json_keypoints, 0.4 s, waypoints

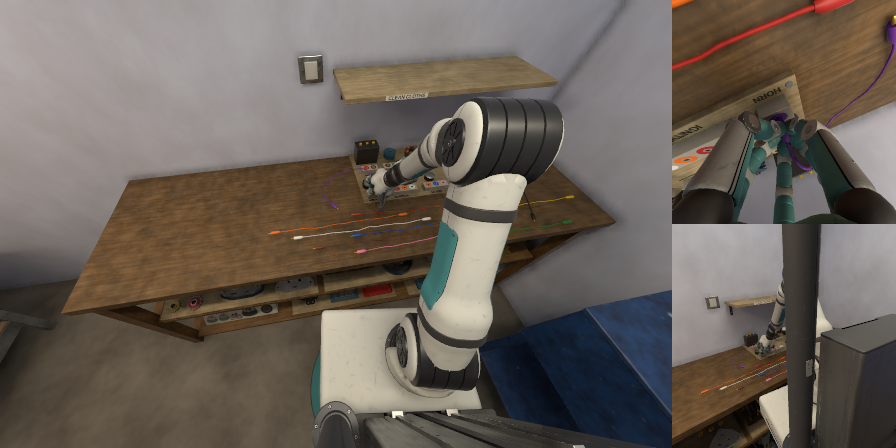R 664 10 60, 54 22 -82, 74 33 58, 6, tips 0 -10 142, 10 -1 148, 6 10 145, -7 10 145, -10 -2 148. Base. Camera 10 184 724, 58 -2 -81, -3 -100 0
{"arm": {"points": [599.4, -15.9, 158.1, 654.0, 6.0, 52.7, 673.4, 14.6, 67.8], "thumb": [0.0, -9.9, 141.9], "index": [10.2, -1.4, 147.6], "middle": [6.4, 9.7, 145.4], "ring": [-6.5, 9.7, 145.5], "little": [-10.2, -1.6, 147.7]}, "base": [0.0, 0.0, 0.000]}

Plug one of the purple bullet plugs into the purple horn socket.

{"arm": {"points": [600.5, -15.6, 156.9, 648.2, 3.7, 46.4, 680.2, 17.9, 71.0], "thumb": [0.0, 9.6, 127.4], "index": [-29.9, 9.5, 109.8], "middle": [-14.3, -20.0, 113.6], "ring": [14.2, -19.9, 113.6], "little": [30.8, 9.5, 109.7]}, "base": [0.0, -0.1, 0.000]}
